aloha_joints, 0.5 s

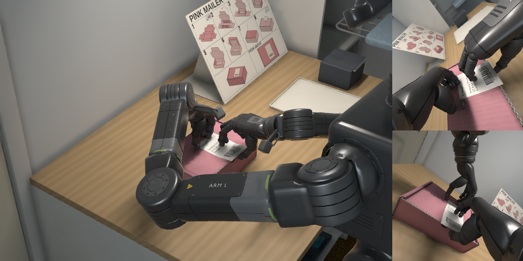R joints 39 24 -63 128 -10 -93 61, 442 -38 84, 37 3 -93, 93 7 37, 44, tips 15 18 124, 24 76 125, 6 76 125, -10 40 66, -21 39 60. L joints 71 23 -67 84 80 -64 -22, 524 -8 87, 0 -2 -100, -26 96 -2, 41, tips 15 -19 124, 21 -75 125, 4 -75 125, -12 -76 121, -27 -78 109. Torso joints 239. Base. Camera -302 944 1044, 54 -60 -59, -75 -67 0
[1.240, 0.396, -1.169, 1.461, 1.394, -1.123, -0.388, 0.43, 0.015, -0.019, 0.124, 0.021, -0.075, 0.125, 0.004, -0.075, 0.125, -0.012, -0.076, 0.121, -0.027, -0.078, 0.109, 0.689, 0.412, -1.095, 2.230, -0.175, -1.621, 1.070, 0.45, 0.015, 0.018, 0.124, 0.024, 0.076, 0.125, 0.006, 0.076, 0.125, -0.010, 0.040, 0.066, -0.021, 0.039, 0.060, 0.239, 0.000, 0.000, 0.000]

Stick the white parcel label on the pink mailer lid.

[1.221, 0.403, -1.170, 1.459, 1.392, -1.106, -0.404, 0.45, 0.013, -0.017, 0.124, 0.021, -0.075, 0.125, 0.004, -0.076, 0.125, -0.012, -0.076, 0.121, -0.027, -0.078, 0.109, 0.692, 0.408, -1.092, 2.230, -0.173, -1.626, 1.067, 0.45, 0.015, 0.018, 0.124, 0.024, 0.076, 0.125, 0.006, 0.076, 0.125, -0.010, 0.040, 0.066, -0.021, 0.039, 0.059, 0.239, 0.000, 0.000, 0.000]
